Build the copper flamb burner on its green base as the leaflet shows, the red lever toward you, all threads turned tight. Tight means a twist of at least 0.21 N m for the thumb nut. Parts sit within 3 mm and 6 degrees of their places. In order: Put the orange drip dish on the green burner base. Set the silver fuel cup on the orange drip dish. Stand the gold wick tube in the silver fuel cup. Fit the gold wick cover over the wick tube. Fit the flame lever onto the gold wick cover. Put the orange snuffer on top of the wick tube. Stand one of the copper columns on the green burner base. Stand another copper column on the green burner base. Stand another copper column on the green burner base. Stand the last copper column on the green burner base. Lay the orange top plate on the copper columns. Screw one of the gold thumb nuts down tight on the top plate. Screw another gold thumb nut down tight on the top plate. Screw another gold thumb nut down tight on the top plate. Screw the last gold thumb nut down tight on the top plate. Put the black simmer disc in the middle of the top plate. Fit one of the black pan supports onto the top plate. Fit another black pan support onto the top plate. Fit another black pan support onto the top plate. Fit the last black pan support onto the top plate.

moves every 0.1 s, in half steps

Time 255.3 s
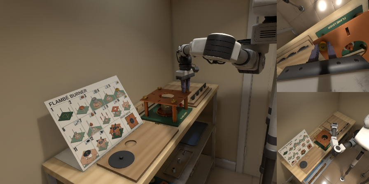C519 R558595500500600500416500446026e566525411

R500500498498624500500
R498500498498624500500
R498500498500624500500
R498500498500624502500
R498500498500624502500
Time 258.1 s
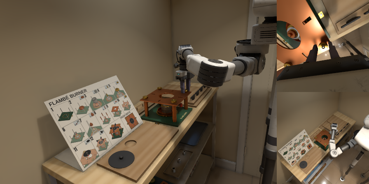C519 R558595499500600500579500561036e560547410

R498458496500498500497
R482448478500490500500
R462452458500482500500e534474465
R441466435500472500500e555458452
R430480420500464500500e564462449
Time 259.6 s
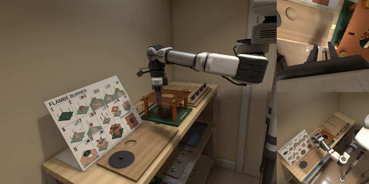C519 R513589447501600500512500599033e582542392

R425524415500462502500
R425526415500462502500
R426528418498462502500
R426530418498462500500
R424532417500464500500
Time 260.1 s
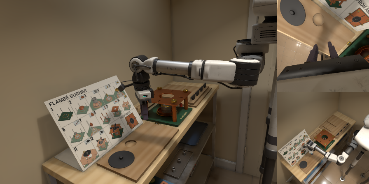C519 R495595425501600500478501598033e578545394

R424534419500464502500
R426536420500464502500
R428540422498464502500
R430546424498466502500
R435550433498468502500
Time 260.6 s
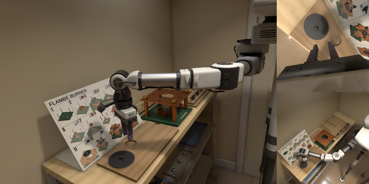C519 R477605404501600500449501586033e566549404

R453548451500478502500
R473542475500488502500
R487524491498494502500
hold
R498502500
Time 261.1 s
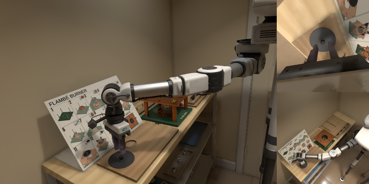C519 R470613397501600500439501579033e559553412

hold
hold
R500512502
R500524500
R500534500
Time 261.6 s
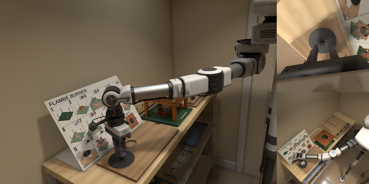C519 R470617397501600499439501579033e559555412

R500532500
R500526500
R500518500502500500500
hold
R500502500
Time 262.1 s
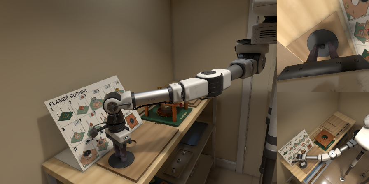C519 R470622397501600500439500579033e559558412

hold
R500500500500500500467
hold
hold
hold
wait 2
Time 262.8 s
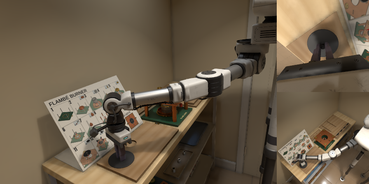C519 R470622397501600500439500579015e559558412

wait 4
R502478502
R505456509
R517432530
R534422554
R546426573
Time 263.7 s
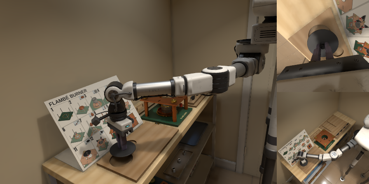C519 R473611403500600500439500579015e563552407

R553436584
R557446591
R559450591
R558456593
R558458595e517484488
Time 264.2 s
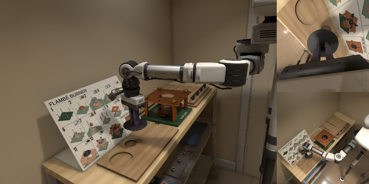C519 R487598425500600500439500579015e573545398

R560462597e513488491
R560464597
R560466597
R560468597
R560472597
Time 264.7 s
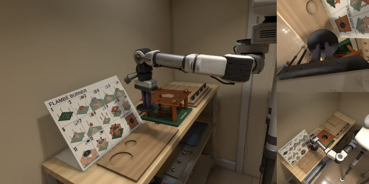C519 R502589449500600499439501579015e575541397

R560474599
R562476601
R562478599
R562484599
R560488599
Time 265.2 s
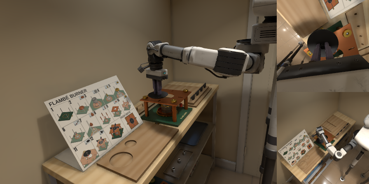C519 R517584474500600499439500579015e570536402

R558498597
R555506590
R541518567
R526524541
R510518515
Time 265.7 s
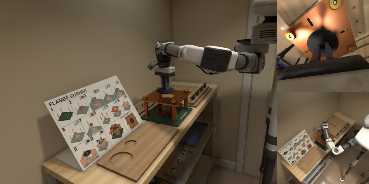C519 R529587493500600499439500579015e563535410

R504506504
hold
hold
R500504500
R500512500
R500520500
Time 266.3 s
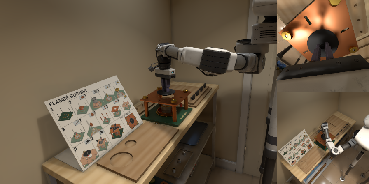C519 R529590494500600500439500579015e562536410

R500524500
R500520500
R500512500
R500504500
hold
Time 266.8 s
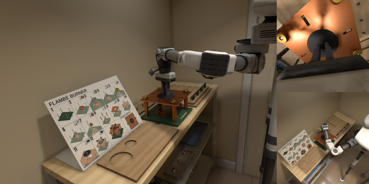C519 R529594494500600500439500579015e562538410

hold
R500500500500500500511
hold
hold
hold
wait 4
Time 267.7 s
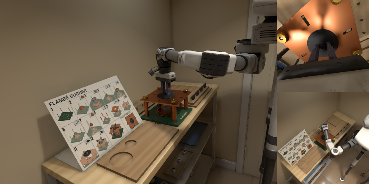C519 R529594494500600500439500579026e562538410

R500480500500500500497
R504462502
R523452514500496500500
R545458531498492498500
R569474548498486498500
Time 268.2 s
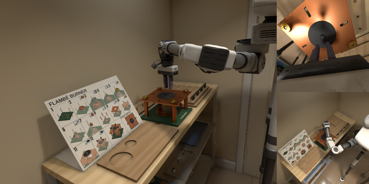C519 R535586498500600499436501577023e562534412

R582492559500484500500
R590506564500482500500
R592514564500482500500
R590524564500482500500
R588530562502484500500
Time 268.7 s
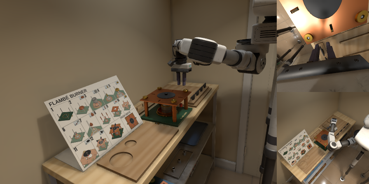C519 R557589514499600499425500566023e555528423

R584536559502484498500
R582544557500484498500
R575554552500484498500
R566560545500486500500
R543556531502492500500
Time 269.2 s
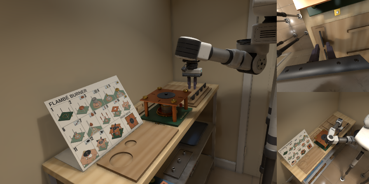C519 R575600526500600499417500556023e547527443

R522546516502496500500
R508526505
hold
hold
hold
R498510502
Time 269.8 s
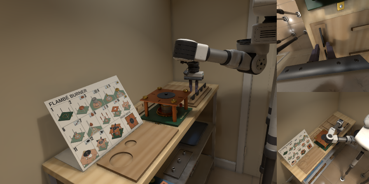C519 R578606528500600500416500555023e545529447

R498522502
R500536502
R500542500
R500538500500502500500
R500530500
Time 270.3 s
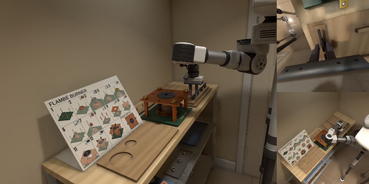C519 R578614529500600500417500555023e543533449

R500522500
R500514500
R500506500
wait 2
R500500500500500500477
hold
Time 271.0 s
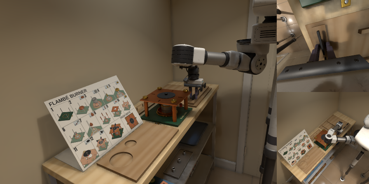C519 R578618529500600500417500556023e543534450

hold
hold
hold
hold
hold
hold
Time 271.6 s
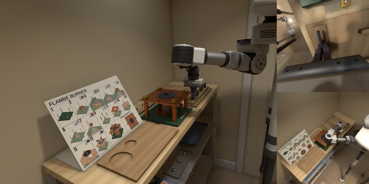C519 R578618529500600500417500556005e543534450

R500480500
R500456500
R496424500
R490404495
R475398487
